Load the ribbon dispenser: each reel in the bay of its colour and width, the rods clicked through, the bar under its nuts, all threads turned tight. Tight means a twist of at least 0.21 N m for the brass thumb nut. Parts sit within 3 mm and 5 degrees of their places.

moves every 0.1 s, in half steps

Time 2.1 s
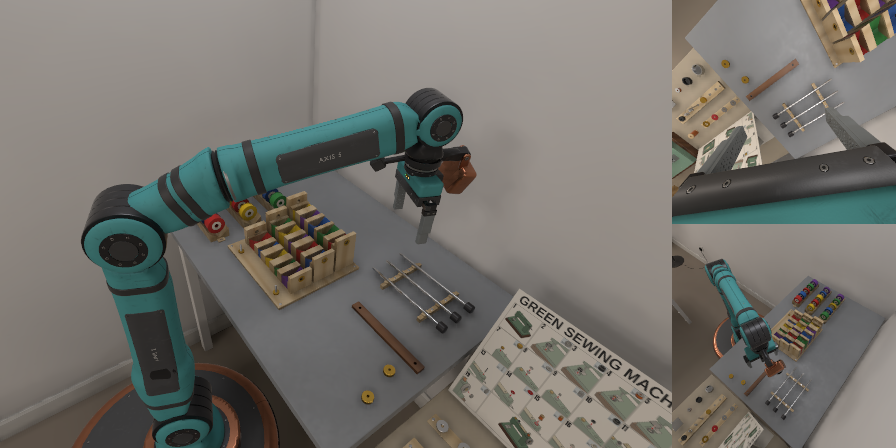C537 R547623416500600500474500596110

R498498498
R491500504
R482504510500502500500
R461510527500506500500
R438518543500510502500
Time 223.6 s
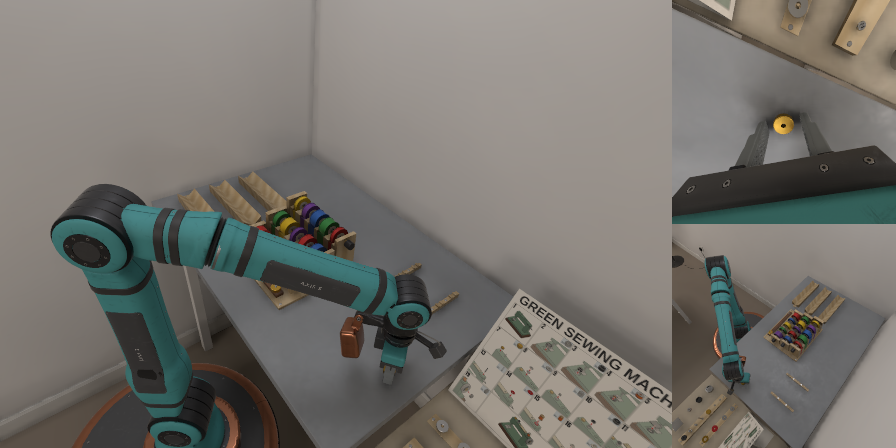C537 R544701379500600500472500404044

hold
hold
hold
R498496500
R498486502
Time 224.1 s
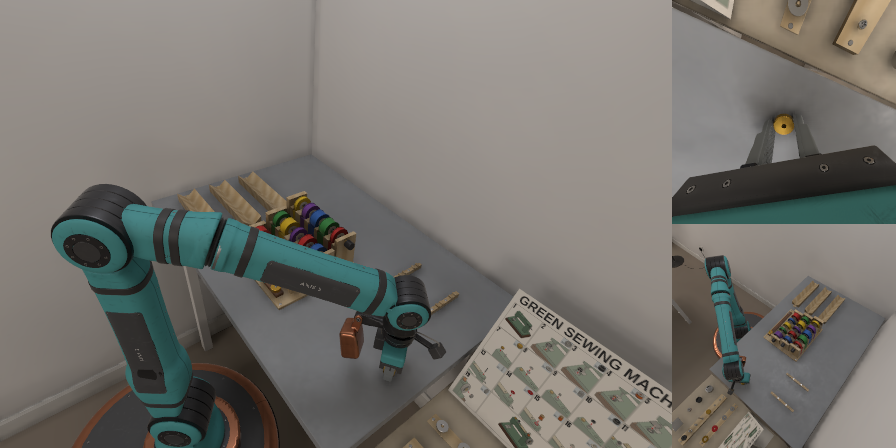C537 R544701379500600500472500404027

R493470506500500500490
R479448517
R460430534
R439426555
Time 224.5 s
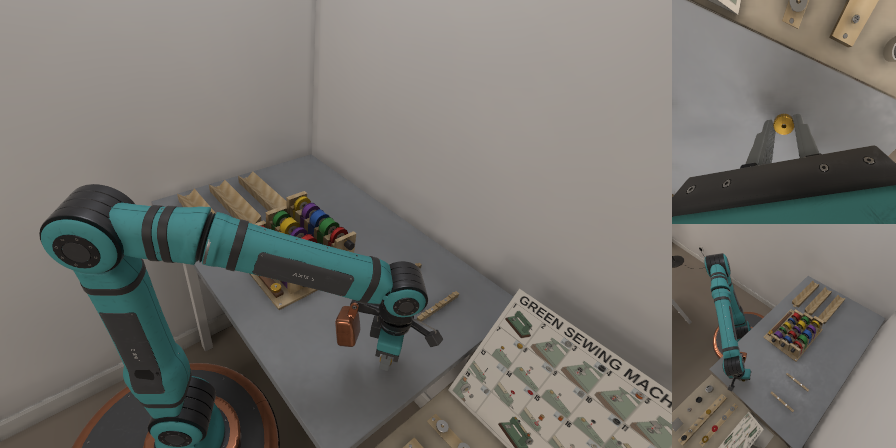C537 R541693382500600500472500404027

R420430574500496500500
R408444584502482500500
R401454588502466500500
R398464591502458500500
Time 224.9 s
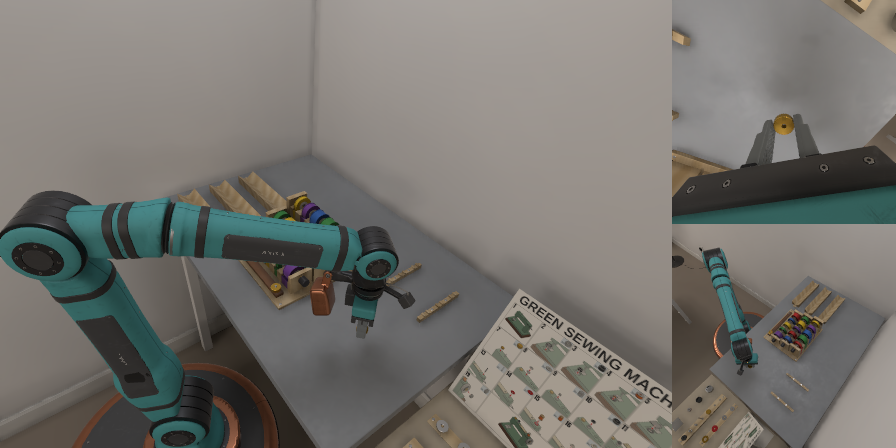C537 R526684396501600500483500402027

R396470593500454502500
R395478596500456502500
R395480596500458502500
R394484594502462502500
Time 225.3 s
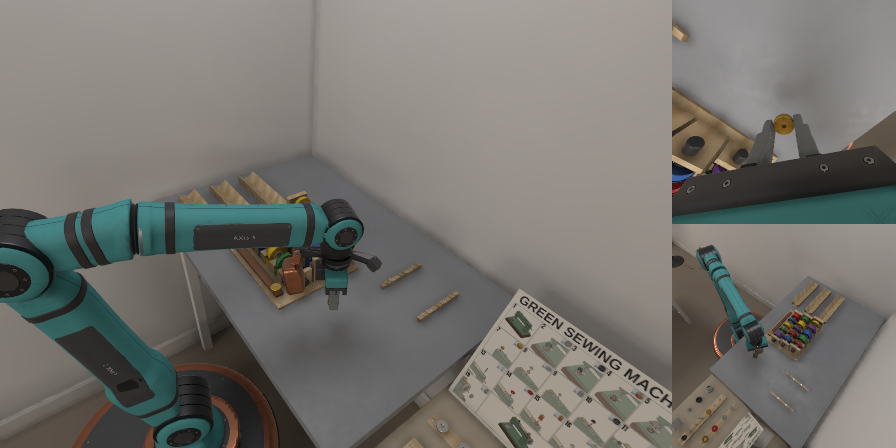C537 R511680410500600499505499400027

R394486594502464502500
R394490594502464502500
R395492596502466502500
R393494596502466502500
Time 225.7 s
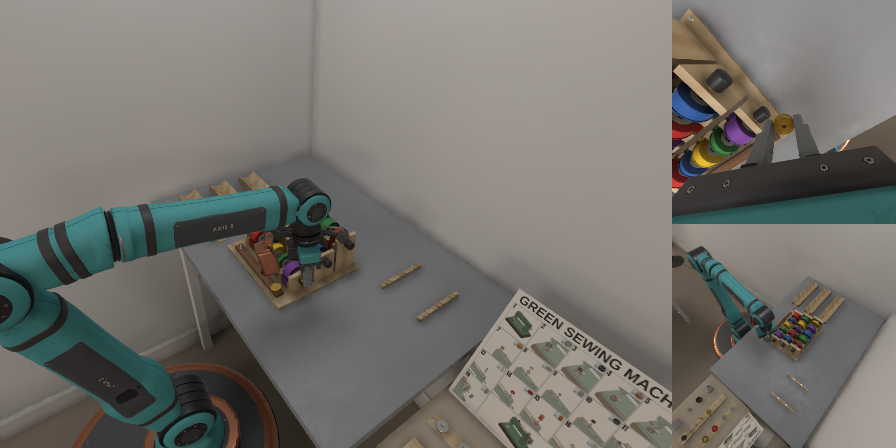C537 R491678428501600499527499404027

R393494596502466502500
R395496596502462502500
R395500596502460502500
R395502596502458502500
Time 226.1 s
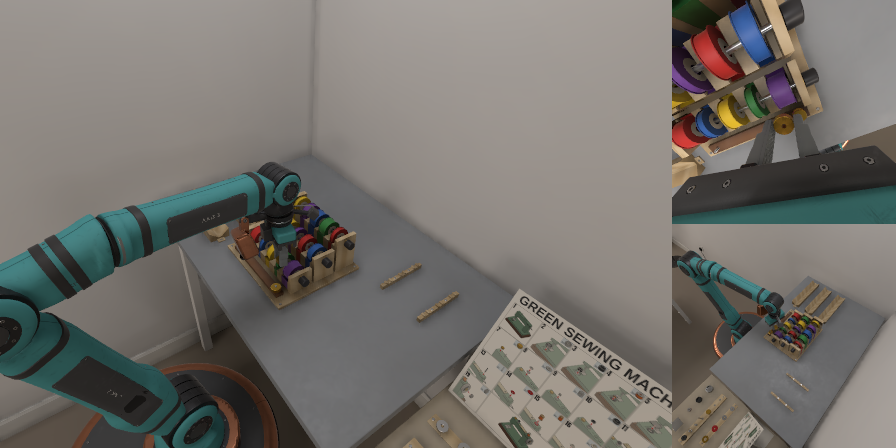C537 R474678444501600500547499412027

R393506596500456502500
R393510596500454502500
R395516596500456502500
R397526595502468502500
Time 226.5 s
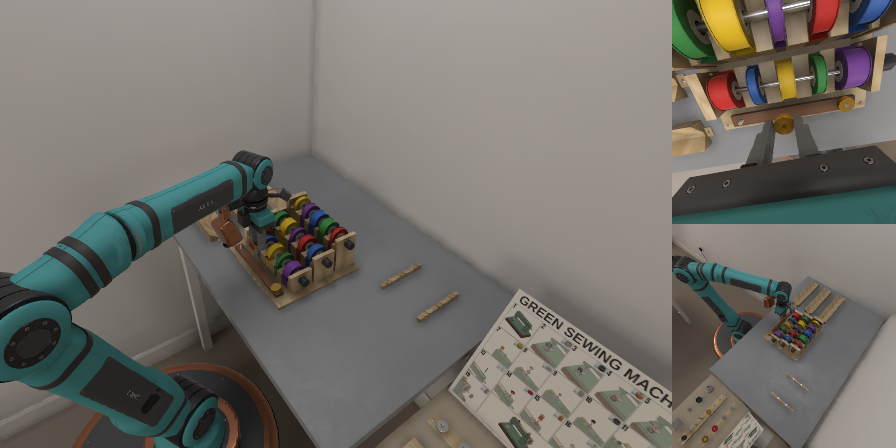C537 R457680460501600499567499426027

R402534590
R418546574
R440550553
R464544531501498504500
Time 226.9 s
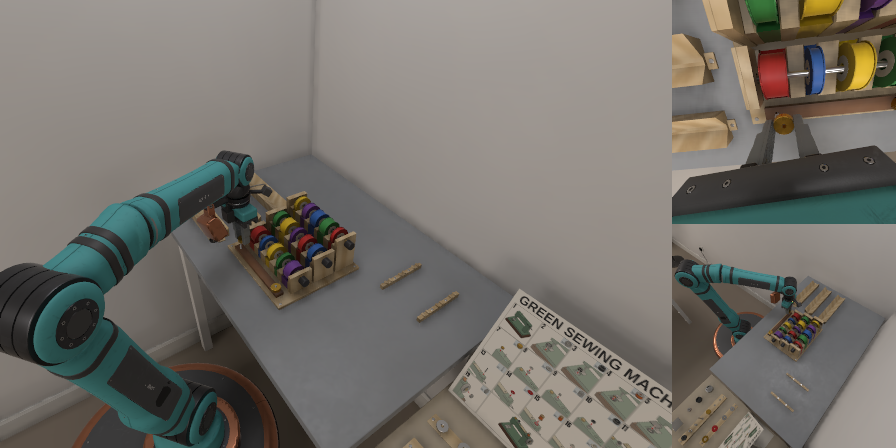C537 R444687471501600500571499429027

R481532517
R491520506
R496508501500500500500
hold
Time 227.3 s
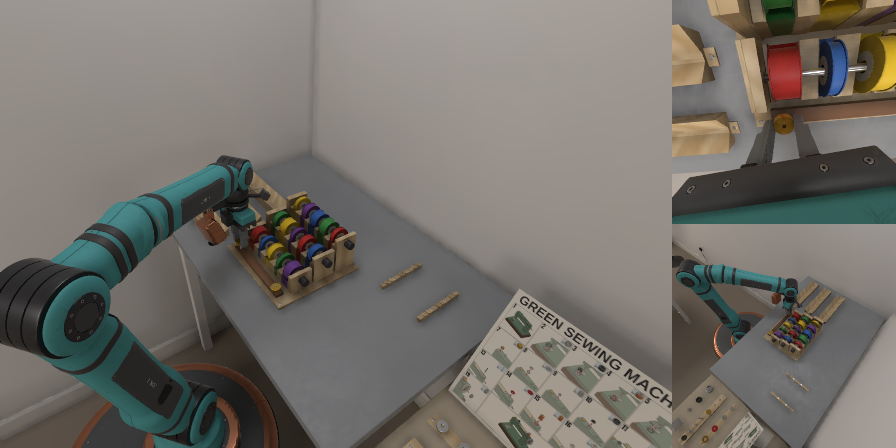C537 R443691473500600500571500430027

hold
R498500498
R498502498
R498508498
R498512498
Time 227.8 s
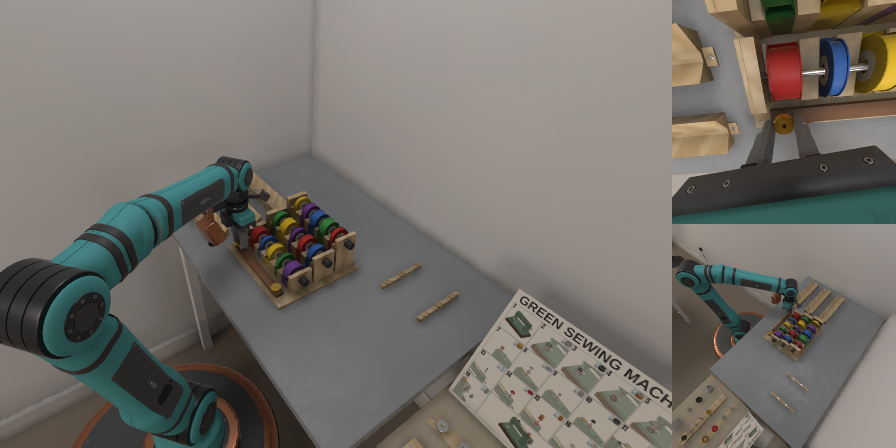C537 R443692473500600500571500430027

R498516498
R498516498
R498512498
hold
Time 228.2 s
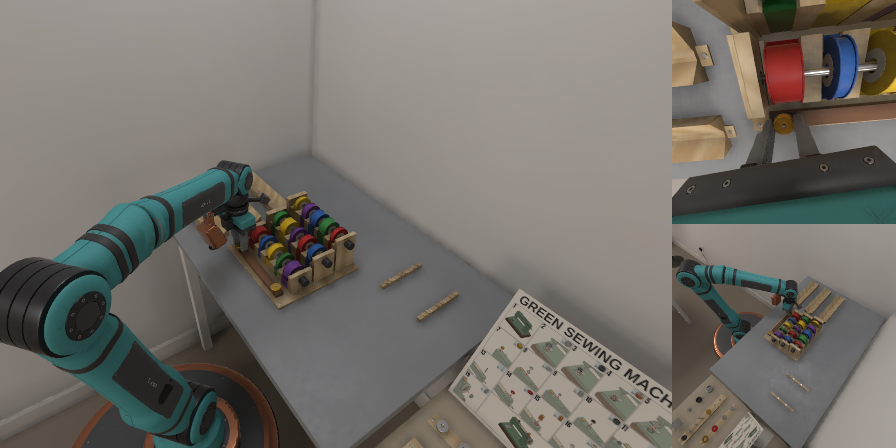C537 R443694473500600500571500430027

hold
R500500500500538500500
R500500500500578500500
R500500500500614500500
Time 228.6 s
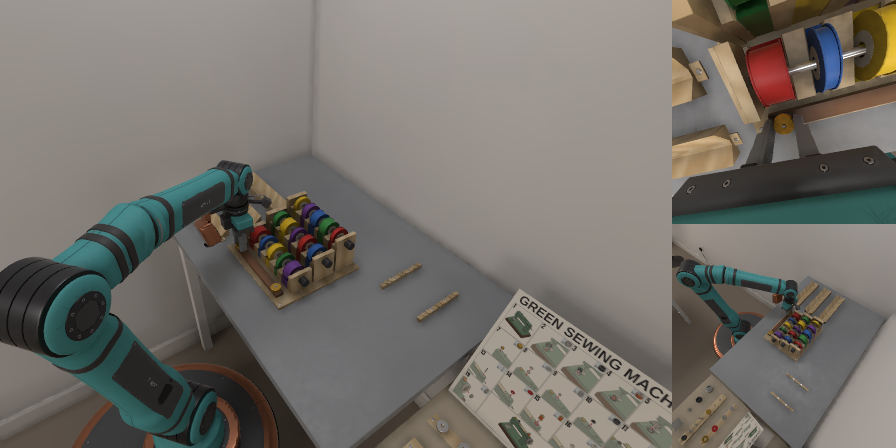C537 R443694473500600500558500418027

R500500500500630500500
R500500500500640500500
R500500500500644500500
R500500500500644500500
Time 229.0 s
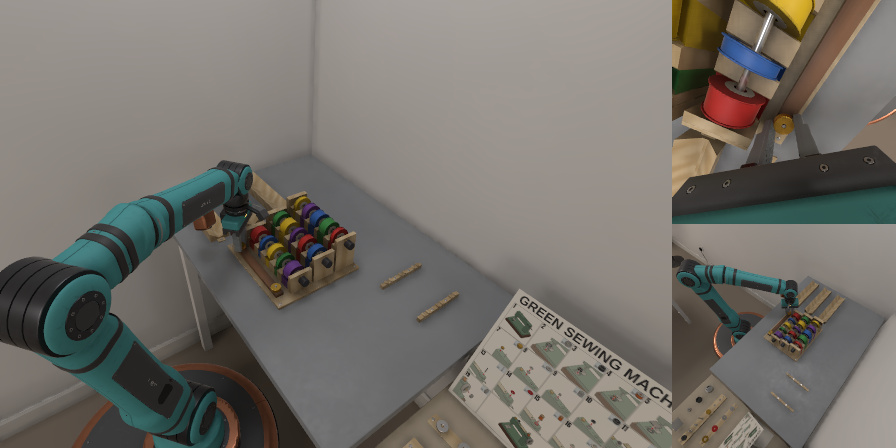C537 R443694473500600500474500404027

R500500500500644500500
R500500498500644500500
R500500498500644500500
R500500498500644500500
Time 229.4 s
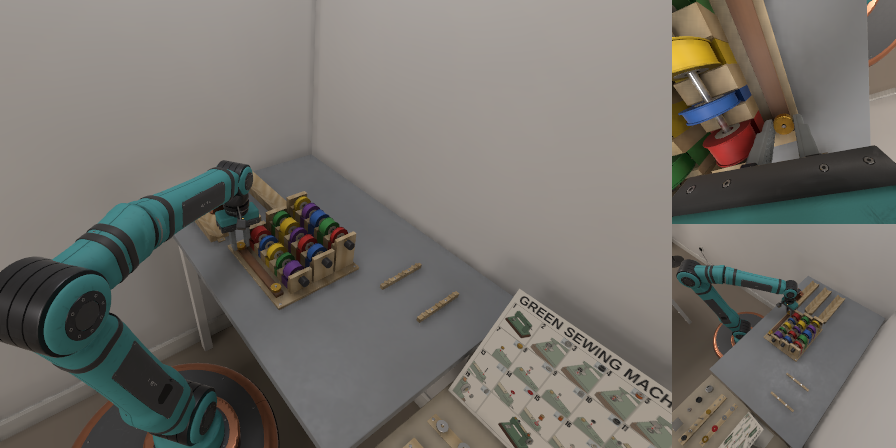C537 R443694473500600500416500446027

R500500498500646500500
R500500498500646500500
R500500498500644500500
R498500498500644500500
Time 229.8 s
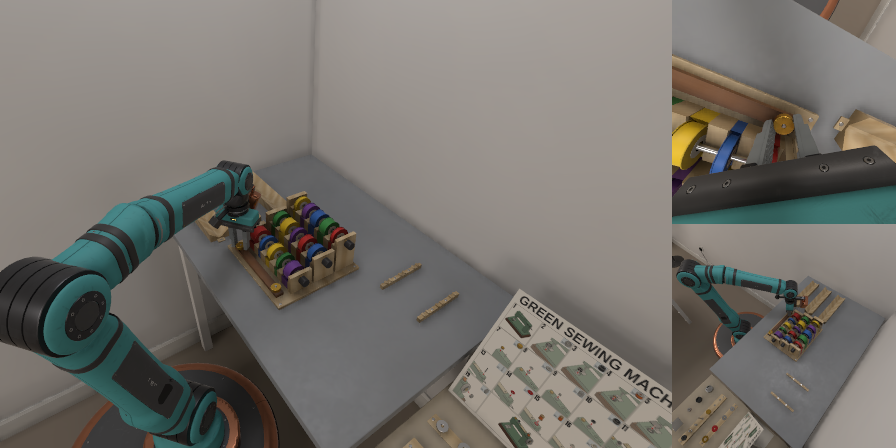C537 R443694473500600500407500537027

R498500498500644500500
R498500498500644500500
R498498498500644500500
R498498498500642500500
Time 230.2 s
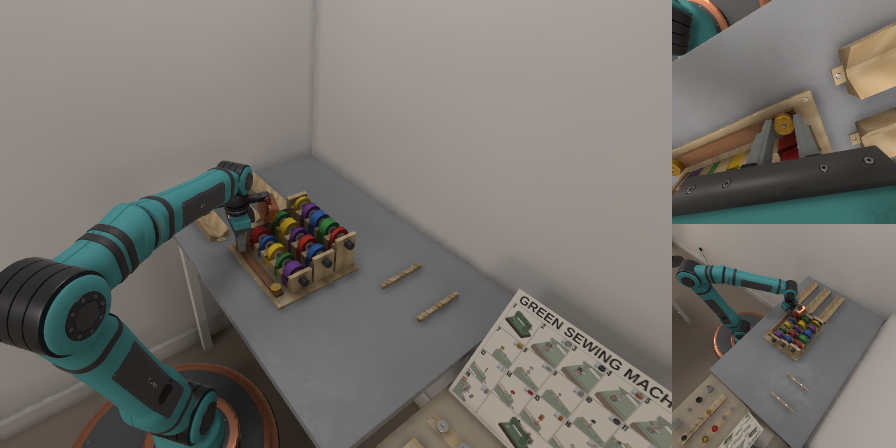C537 R443694473500600500456500590027

R498498498500642500500
R498498498500644500500
R498498498500644500500
R498498498500644500500
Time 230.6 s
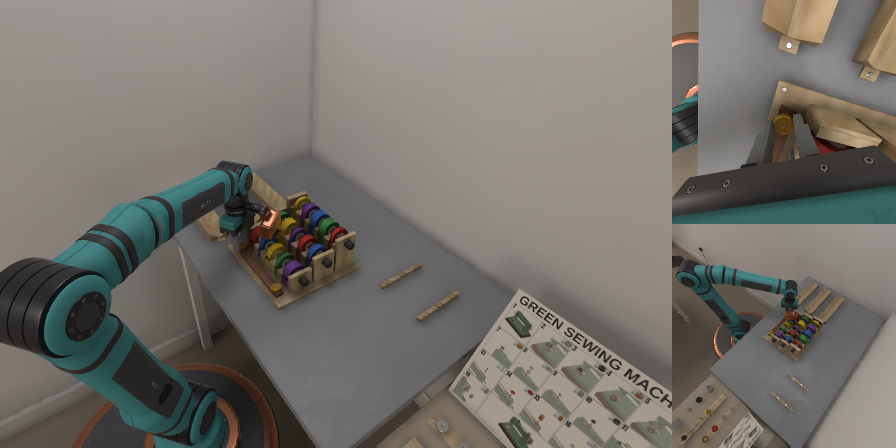C537 R443694473500600500537500593027

R498498500500642500500
R498498500500634500500
R498498500500620500500
R498498500500582500500
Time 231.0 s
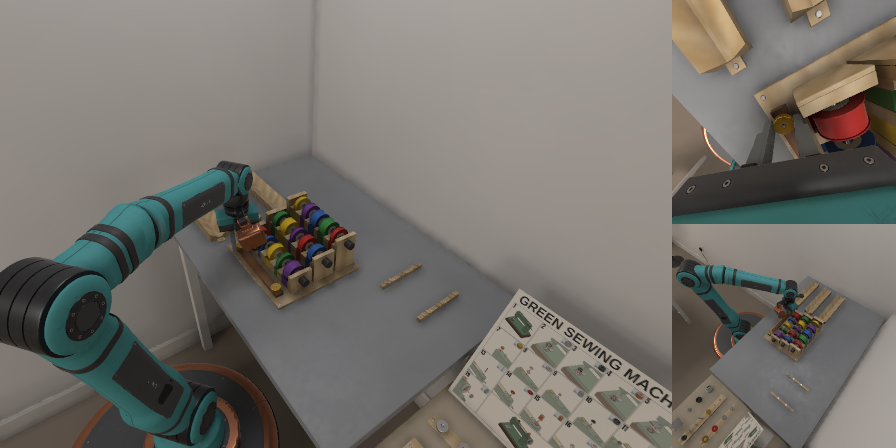C537 R443694473500600500595500533027

hold
hold
R498498500500504500500
hold
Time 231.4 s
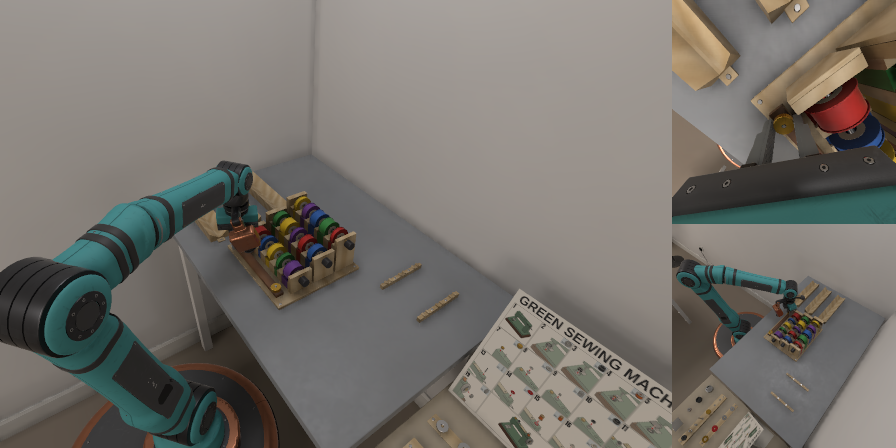C537 R443694473500600500598500521027

hold
hold
R498498500500498500510
R498498500500498500504
hold
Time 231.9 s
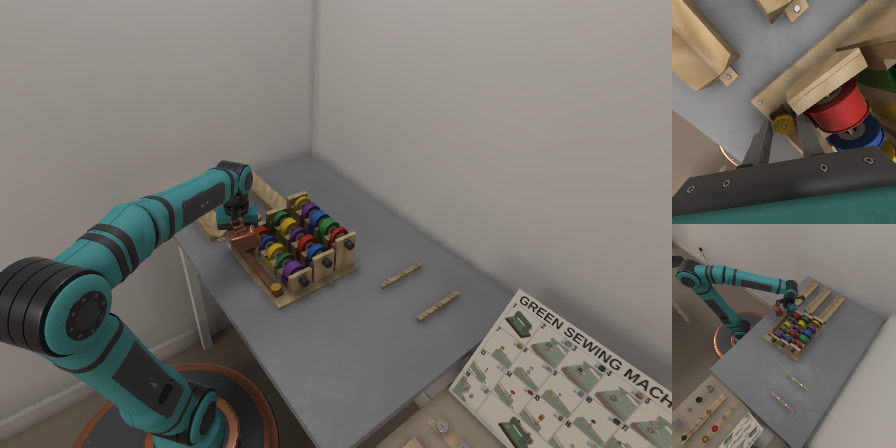C537 R443694473500600500598500521031

hold
R500492498500488500500
R500480498500466500500
R498476498500434500500
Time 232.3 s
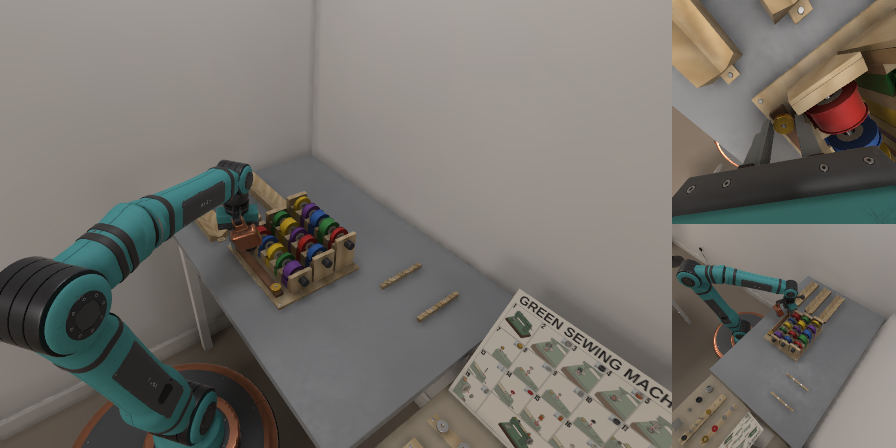C537 R443693473500600500596500528031

R498482498500400500500
R498490498500378500500
R498496498500366500500
R498496498502364500500
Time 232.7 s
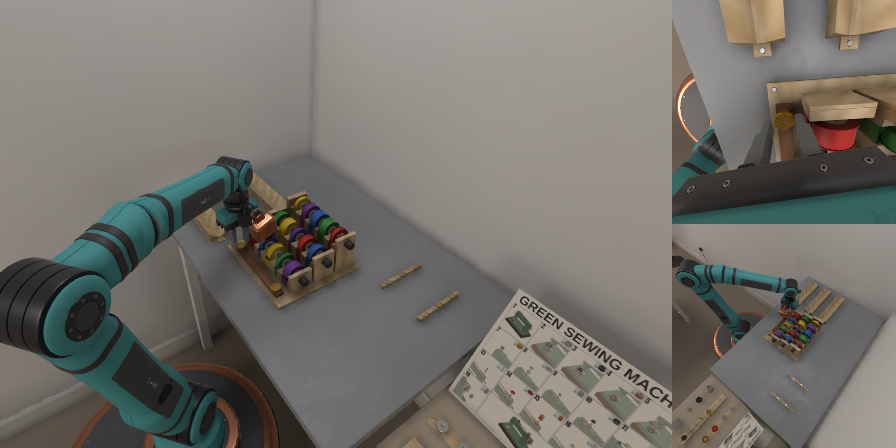C537 R443691473500600499561501579031

R498498498502362500500
R500498498500362500500
R500498500500362500500
R498498500500362500500
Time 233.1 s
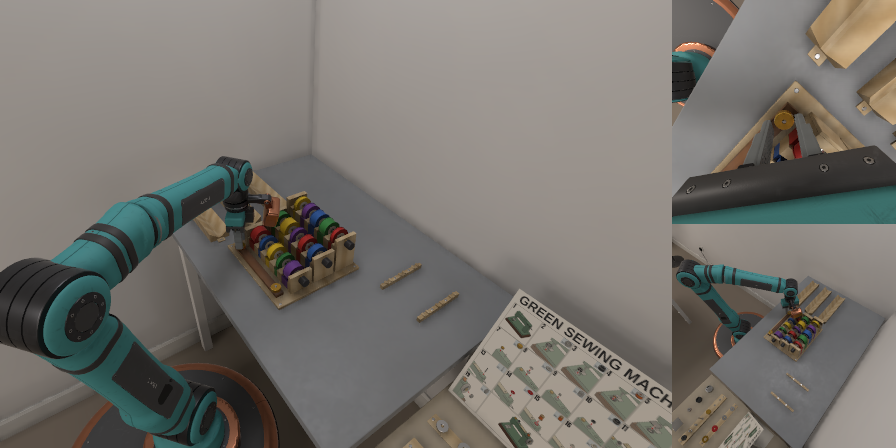C537 R443691473500600499485501599031

R498498498500364500500
R498498498500364500500
R500498498500362500500
R500498498500362500500
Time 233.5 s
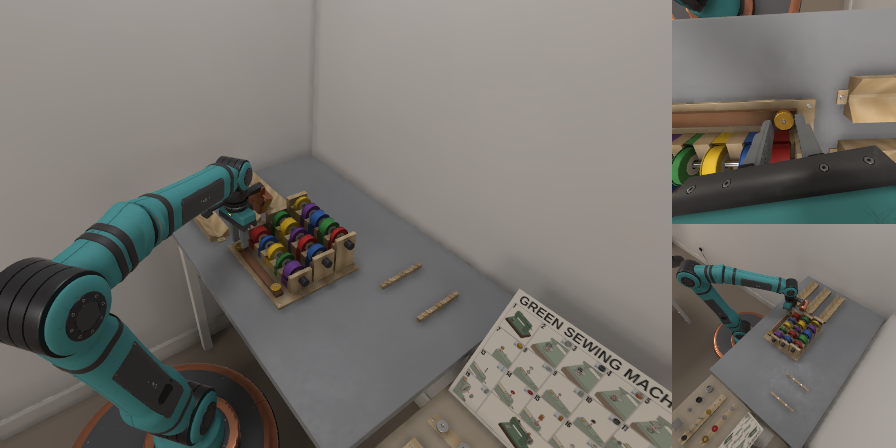C537 R443691473500600499418501558031

R498498498500362502500
R498498498500362502500
R498498500500362502500
R500498500500362500500
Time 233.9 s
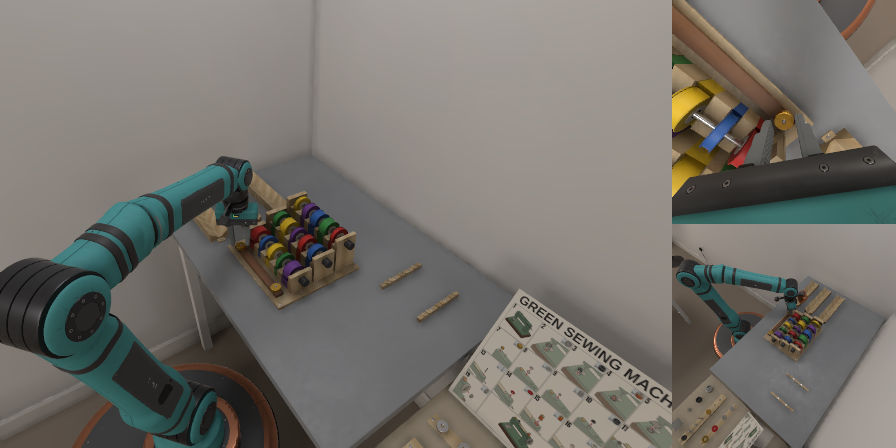C537 R443691473500600499400500491031

R498498500500364500500
R498498498500364500500
R498498498500362500500
R500498498500362500500
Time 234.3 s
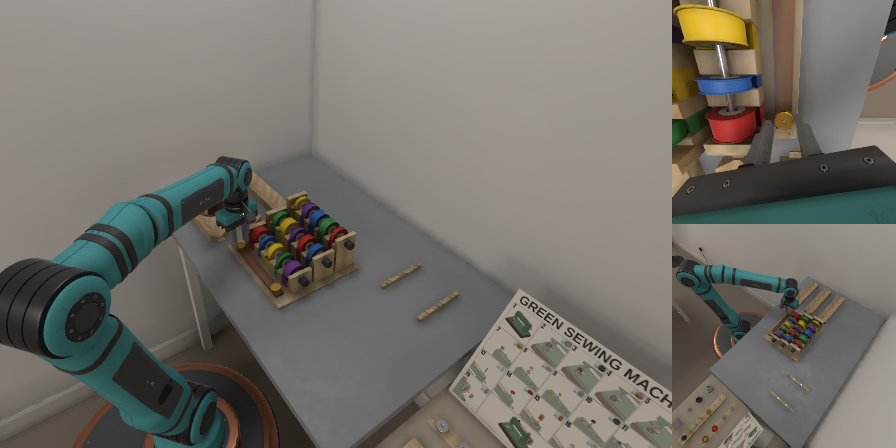C537 R443691473500600500445500416031

R500498498500362500500
R498502498500362500500
R498506498500362500500
R498512500500370500500
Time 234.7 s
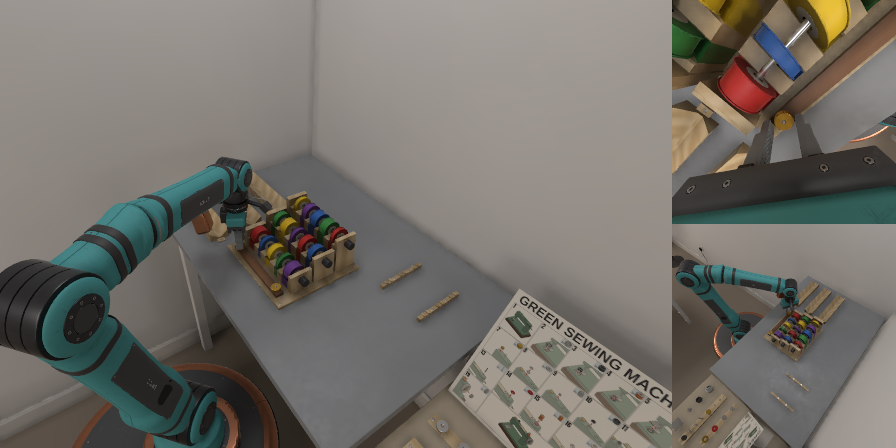C537 R443692473500600501523501403031

R498516500498390500500
R498514498498420500500
R498510498500454500500
R500504498500480500489
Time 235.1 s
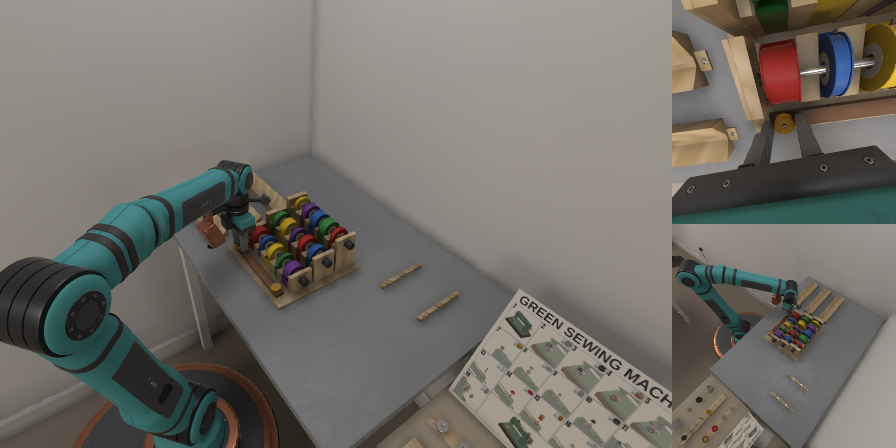C537 R443694473500600500569500428031

hold
hold
hold
R498498500500514498500
R498498500500548498490
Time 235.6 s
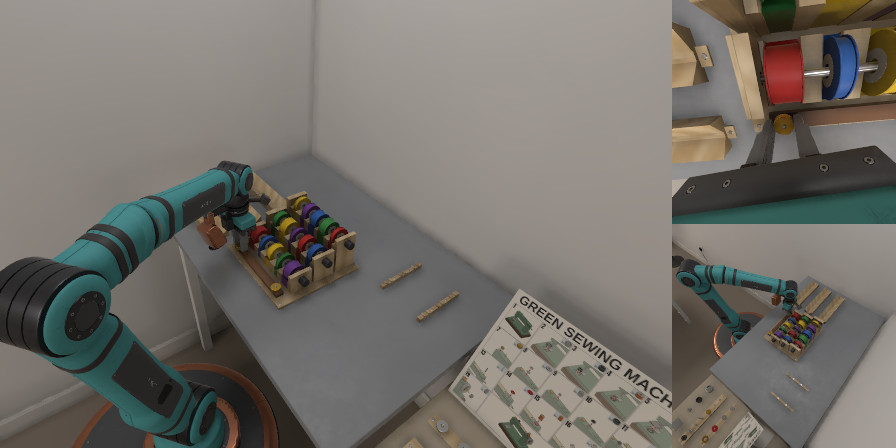C537 R443694473500600500570500428027

R498498500500586498500
R498498500500618500500
R498498498500634500500
R498498498500642500500
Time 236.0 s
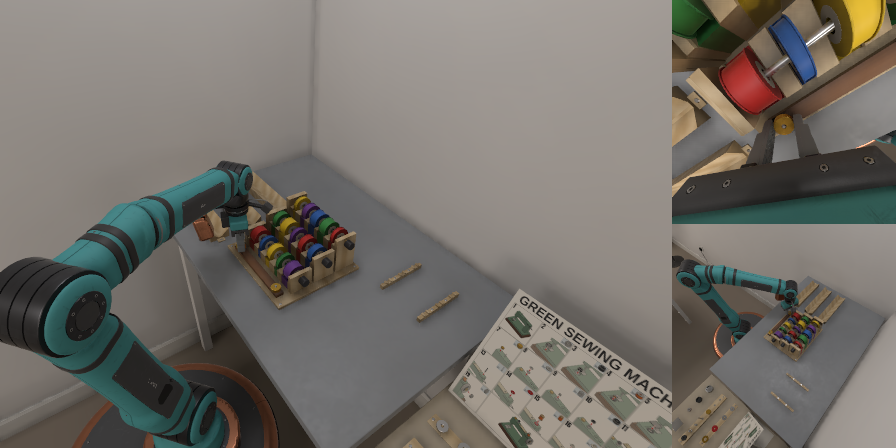C537 R443695473500600500519500402027

R498498500500644500500
R498498500500644500500
R498498500500644500500
R498498500500642500500
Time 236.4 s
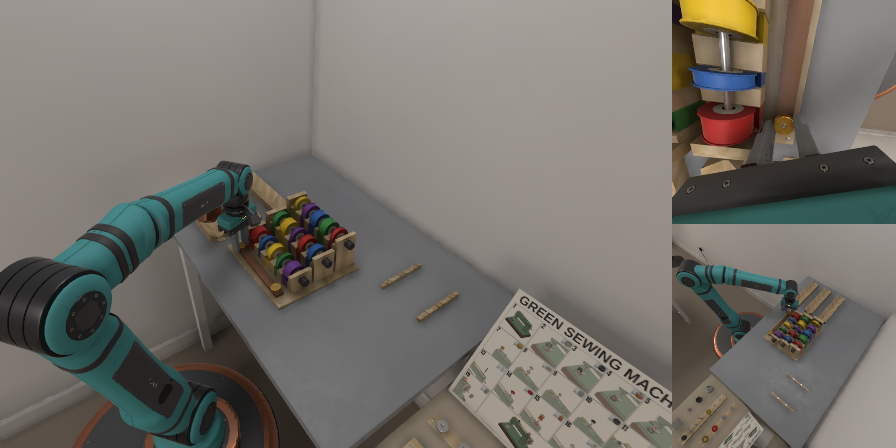C537 R443695473500600500448500415027

R498498500500642500500
R498498500500642500500
R498498500502644500500
R498498500502644500500
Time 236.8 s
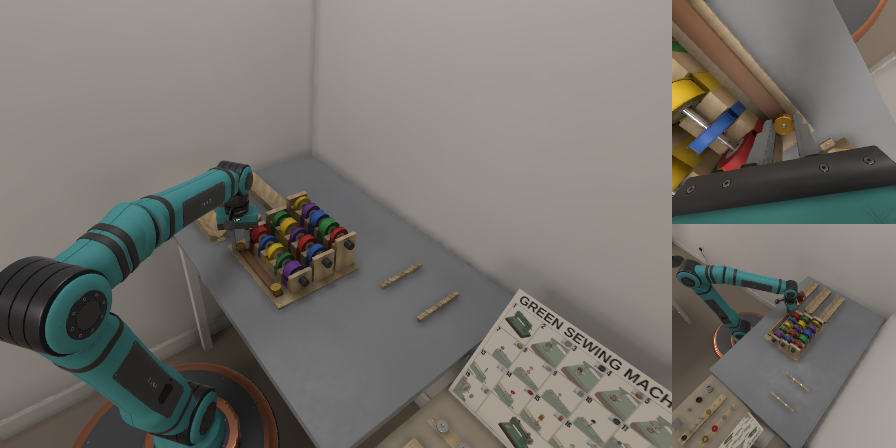C537 R443695473500600499400500491027

R498498500502644500500
R498498500500644500500
R498498500500644500500
R498498500500644500500
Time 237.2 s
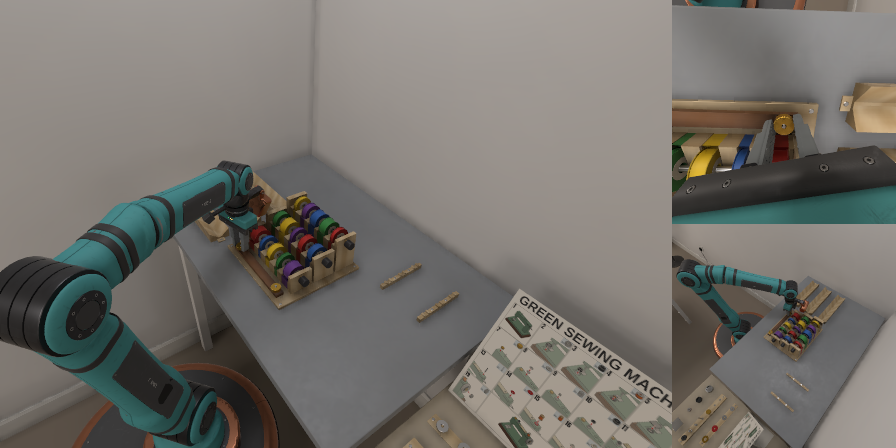C537 R443695473499600500427500569027

R498498500500644498500
R500498500500642498500
R500498500500642500500
R500498500500644500500
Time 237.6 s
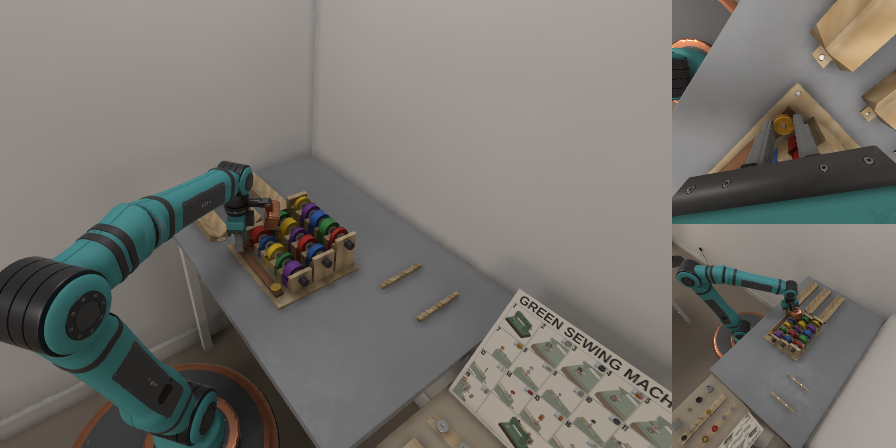C537 R443695473499600500502500600027

R498500500500644500500
R498500500500644498500
R498500500500640500500
R498500500500632500500
